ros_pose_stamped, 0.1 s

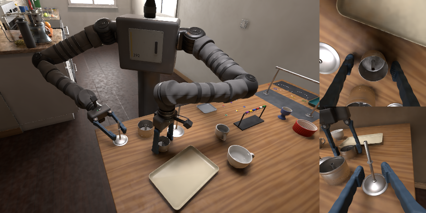R 478 -28 44, 48 84 -26, 87 -50 0, 40. L 475 169 24, 0 0 -100, 86 -50 0, 86. Camera 946 204 553, -81 -10 -58, -17 98 6
right_pose: {position: {x: 0.4785, y: -0.0277, z: 0.0436}, orientation: {x: -0.688, y: -0.396, z: -0.527, w: 0.305}}
right_gripper: {position: 0.0398}
left_pose: {position: {x: 0.4748, y: 0.1693, z: 0.0241}, orientation: {x: -0.867, y: -0.498, z: -0.001, w: 0.000}}
left_gripper: {position: 0.0859}

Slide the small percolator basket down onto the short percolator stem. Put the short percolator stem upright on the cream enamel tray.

right_pose: {position: {x: 0.4791, y: -0.0269, z: 0.0436}, orientation: {x: -0.688, y: -0.396, z: -0.526, w: 0.304}}
right_gripper: {position: 0.0000}
left_pose: {position: {x: 0.4748, y: 0.1694, z: 0.0241}, orientation: {x: -0.867, y: -0.498, z: -0.001, w: 0.000}}
left_gripper: {position: 0.0519}
